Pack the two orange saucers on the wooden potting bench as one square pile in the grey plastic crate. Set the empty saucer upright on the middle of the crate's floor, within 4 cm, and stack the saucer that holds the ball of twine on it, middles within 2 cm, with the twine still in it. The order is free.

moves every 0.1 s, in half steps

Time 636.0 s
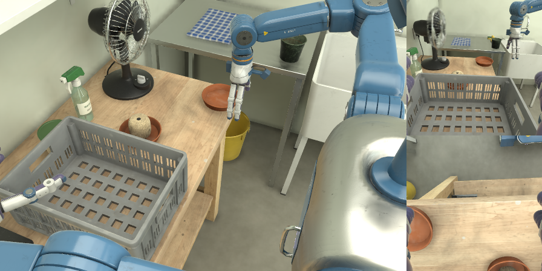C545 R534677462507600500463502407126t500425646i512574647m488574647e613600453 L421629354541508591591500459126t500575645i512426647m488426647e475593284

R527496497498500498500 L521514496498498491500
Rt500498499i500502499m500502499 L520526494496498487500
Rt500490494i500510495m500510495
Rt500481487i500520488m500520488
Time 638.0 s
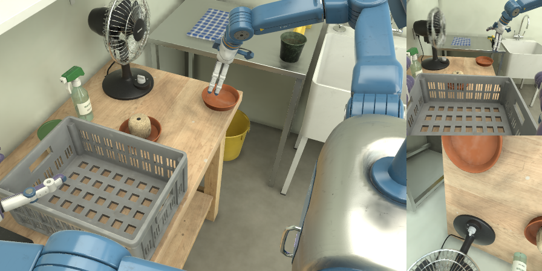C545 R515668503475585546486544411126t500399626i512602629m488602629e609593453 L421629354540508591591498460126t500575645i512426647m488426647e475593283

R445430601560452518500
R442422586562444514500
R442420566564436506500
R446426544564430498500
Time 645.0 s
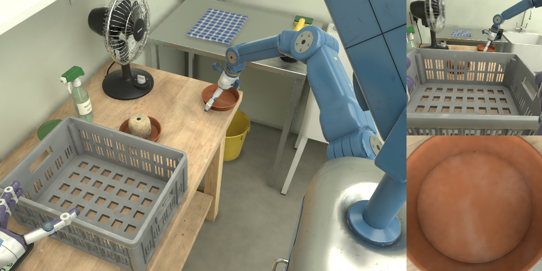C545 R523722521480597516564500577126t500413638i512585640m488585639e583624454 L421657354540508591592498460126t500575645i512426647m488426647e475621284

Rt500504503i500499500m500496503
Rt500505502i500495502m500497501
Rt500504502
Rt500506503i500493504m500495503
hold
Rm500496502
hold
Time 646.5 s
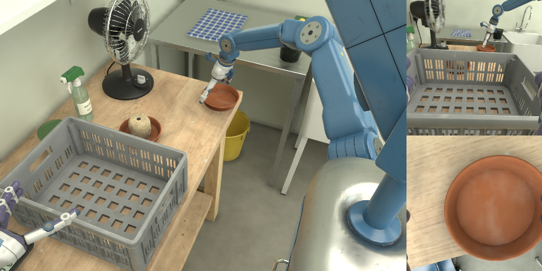C545 R514706515479596515558500582126t500422643i512575645m488578643e584616452 L421657354540508591592498460126t500575645i512426647m488426647e475621284

R444444442500482498500t500500501i500491502m500500501
R443448436498484500500t500501501m500498501
R465464452498488502500t500502502i500493501
R492482476t500505501i500495500m500497502
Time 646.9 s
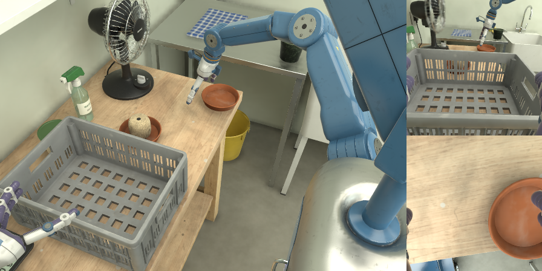C545 R502697504477597513548500588126t500424645i512567647m488577645e577608447 L420657354540508591592498460126t500575645i512426647m488426647e475621284

R511494494500500500500t500505501i500495500
Rt500505500i500495500m500498502
R513498498t500504500i500495500m500496501
Rt500504500i500495500m500495501
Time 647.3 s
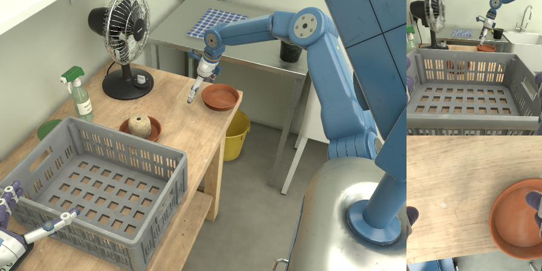C545 R502697504477597513548500588119t500431646i512560647m488573647e577608447 L421657354540508591592498460126t500575645i512426647m488426647e475621284

Rt500504500i500495500m500495500
Rt500503500i500495500m500495500
Rt500503500i500495500m500495500
Rt500503500i500495500m500495500
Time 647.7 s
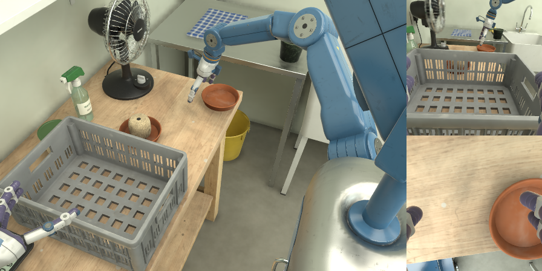C545 R502697504477597513548500588108t500435646i512555647m488566647e577608447 L421657354540508591592498460126t500575645i512426647m488426647e475621284

Rt500503500i500495500m500496500
Rt500503500i500495500m500496500
Rt500504500i500495500m500496500
Rt500504500i500495500m500496500
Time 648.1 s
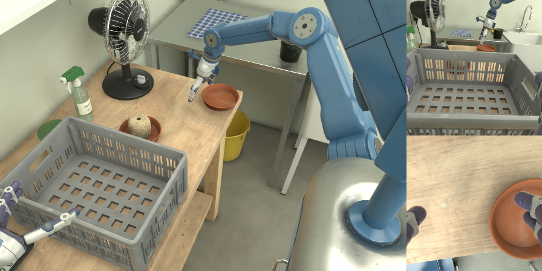C545 R502697504477597513548500588099t500439646i512549647m488561647e577608447 L421657354540508591592498460126t500575645i512426647m488426647e475621284

Rt500504500i500495500m500496500
Rt500504500i500495500m500496500
Rt500504500i500495500m500496500
Rt500504500i500495500m500496500
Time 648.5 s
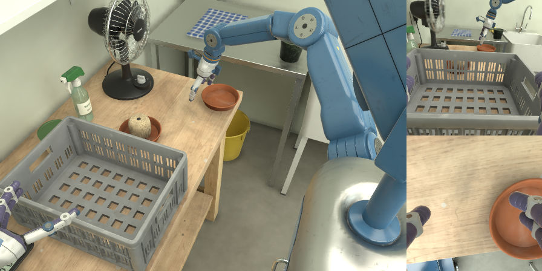C545 R502697504477597513548500588089t500444646i512543647m488557647e577608447 L421657354540508591592498460126t500575645i512426647m488426647e475621284

Rt500504500i500495500m500496500
Rt500504500i500495500m500495500
Rt500504500i500495500m500495500
Rt500504500i500495500m500495500
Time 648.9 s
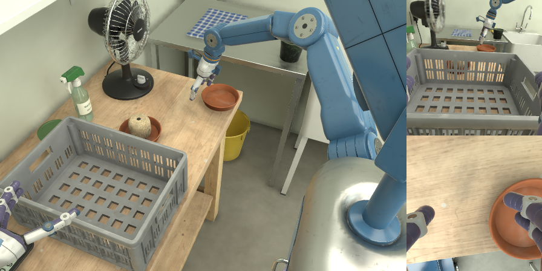C545 R502697504477597513548500588079t500449646i512538647m488551647e577608447 L421657354540508591592498460126t500575645i512426647m488426647e475621284

Rt500504500i500495500m500495500
Rt500504500i500495500m500495500
Rt500504500i500495500m500495500
Rt500504500i500495500m500495500
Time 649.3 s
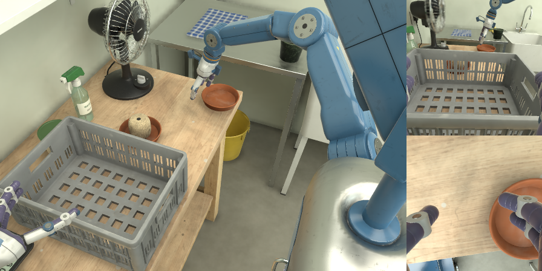C545 R502697504477597513548500588069t500453646i512532647m488546647e577608447 L421657354540508591592498460126t500575645i512426647m488426647e475621284

Rt500504500i500495500m500495500
Rt500504500i500495500m500495500
Rt500504500i500495500m500495500
Rt500505500i500495500m500495500
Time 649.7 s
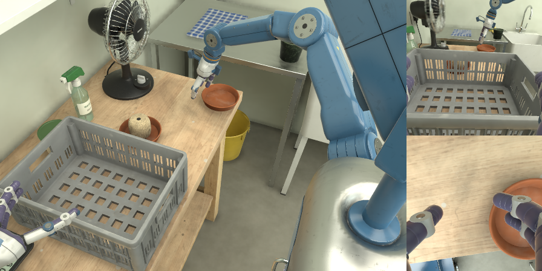C545 R502697504477597513548500588059t500458646i512527647m488540647e577608447 L421657354540508591592498460126t500575645i512426647m488426647e475621284

Rt500505500i500495500m500495500
Rt500505500i500495500m500495500
Rt500505500i500495500m500495500
Rt500505500i500495500m500495500
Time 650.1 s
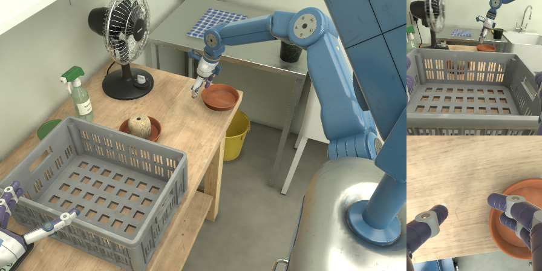C545 R502697504477597513548500588047t500464646i512521647m488535647e577608447 L421657354540508591592498460126t500575645i512426647m488426647e475621284

Rt500505500i500495500m500495500
Rt500505500i500495500m500495500
Rt500506500i500495500m500495500
Rt500506500i500495500m500495500
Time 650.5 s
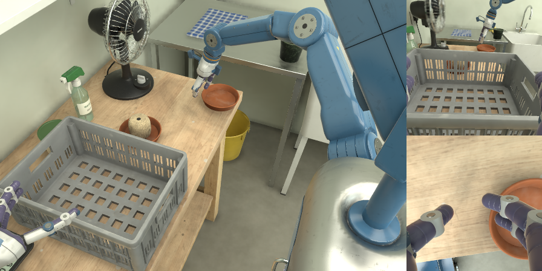C545 R502697504477597513548500588036t500470646i512516647m488529647e577608447 L421657354540508591592498460126t500575645i512426647m488426647e475621284

Rt500506500i500495500m500495500
Rt500506500i500495500m500495500
Rt500506500i500495500m500495500
Rt500506500i500495500m500495500
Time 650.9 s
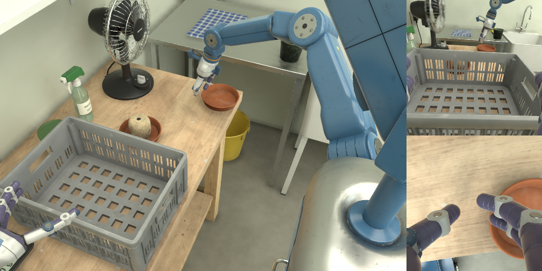C545 R502697504477597513548500588023t500477646i512510647m488524647e577608447 L421657354540508591592498460126t500575645i512426647m488426647e475621284

Rt500506500i500495500m500495500
Rt500506500i500495500m500495500
Rt500506500m500495500
Rt500506500m500495500
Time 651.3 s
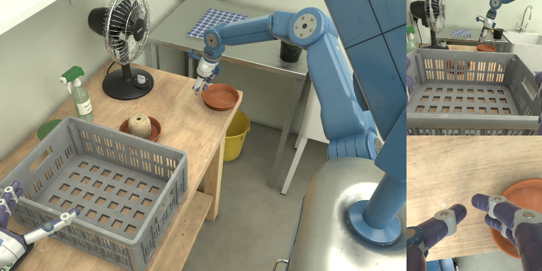C545 R502697504477597513548500588011t500484646i512505647m488518647e577608447 L421657354540508591592498460126t500575645i512426647m488426647e475621284

Rt500506500m500495500
Rt500506500m500495500
Rt500498500i500508500m500498500
Rt500484500i500522500m500512500
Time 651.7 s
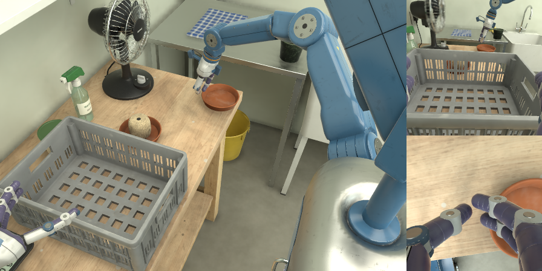C545 R502697504477597513548500588006t500488646i512508647m488514647e577608447 L421657354540508591592498460126t500575645i512426647m488426647e475621284

Rt500476500i500528500m500525500
Rt500471501i500532501m500534500
Rt500463500i500538501m500532501
Rt500458499i500544499m500540499
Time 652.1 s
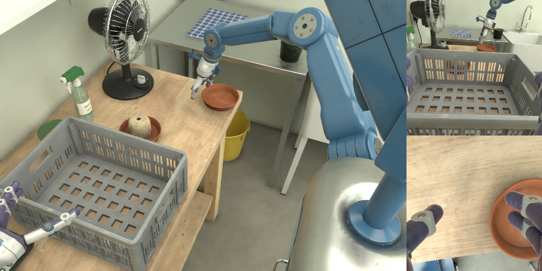C545 R502697504477597513548500588081t500450648i512547649m488549648e577608447 L421657354540508591592498460126t500575645i512426647m488426647e475621284

Rt500456491i500544492m500541492
Rt500460482i500537487m500539485
Rt500473483i500526486m500526486
Rt500481486i500522486m500521487
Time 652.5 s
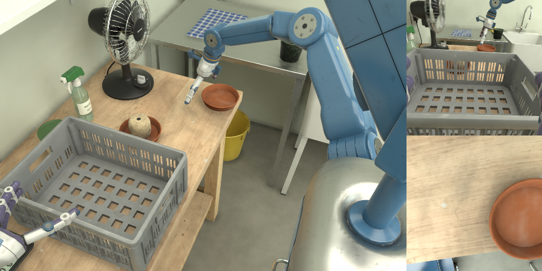C545 R502697504477597513548500588126t500406632i512591637m488592636e577608447 L421657354540508591592498460126t500575645i512426647m488426647e475621284

Rt500490492m500513491
hold
hold
Rt500506504i500494503m500494503
